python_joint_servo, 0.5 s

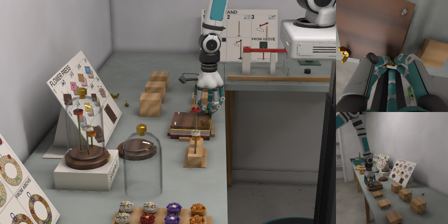R joints -12 42 127 -1 11 145, 434 81 73, 0 0 -100, -67 -74 0, 25, tips 0 -21 146, 20 -5 147, 12 16 147, -12 16 147, -20 -7 146. Torso joints 864. Base. Camera 410 1856 730, 9 -93 -35, -100 -9 -1
arm.servo_j([-0.210, 0.741, 2.214, -0.009, 0.185, 2.528])
arm.gripper.move(0.025)
arm.move_thumb(0.000, -0.021, 0.146)
arm.move_index(0.020, -0.005, 0.147)
arm.move_middle(0.012, 0.016, 0.147)
arm.move_ring(-0.012, 0.016, 0.147)
arm.move_little(-0.020, -0.007, 0.146)
torso.move(0.864)
base.move(0.000, 0.000, 0.000)

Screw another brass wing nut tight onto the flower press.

arm.servo_j([-0.204, 0.736, 2.211, -0.008, 0.189, 1.925])
arm.gripper.move(0.042)
arm.move_thumb(0.000, -0.029, 0.146)
arm.move_index(0.028, -0.006, 0.146)
arm.move_middle(0.017, 0.024, 0.147)
arm.move_ring(-0.017, 0.024, 0.147)
arm.move_little(-0.024, -0.026, 0.144)
